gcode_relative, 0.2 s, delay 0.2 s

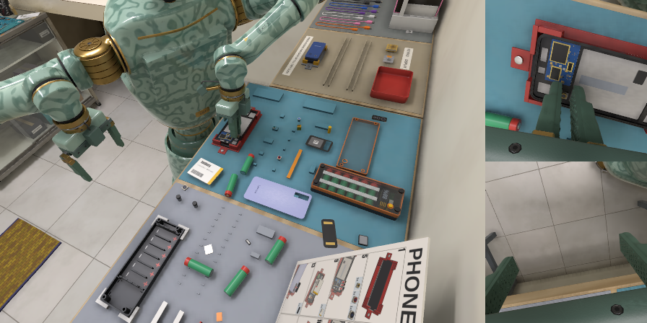R 342 -359 99, 0 1 -100, -50 87 1, 110. L 418 -12 30, 7 -10 -99, -48 87 -12, 11. Base. Camera 941 -293 610, -56 31 -77, 57 81 -9

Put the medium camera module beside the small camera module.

T2 G91 G1 X17.2 Y2.5 Z12.0 A0.6 B3.0 C-10.6 S20.1
